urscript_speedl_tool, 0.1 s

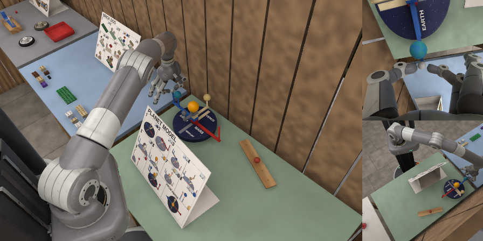R -137 982 1075, -1 100 0, -89 -1 -46, 21, tips 0 -24 158, 30 105 171, 0 20 160, -30 106 171. Base. Camera 1881, -7 75 66, 100 9 0

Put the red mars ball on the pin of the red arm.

speedl(in_tool([-0.001, 0.000, -0.003, 0.00, 0.00, 0.00]), a=5)
rq_move(215)
set_thumb([0.000, -0.012, 0.000])
set_index([0.000, 0.033, -0.024])
set_middle([0.000, 0.009, 0.000])
set_ring([0.000, 0.021, -0.020])
set_base([0.000, 0.000, 0.00])
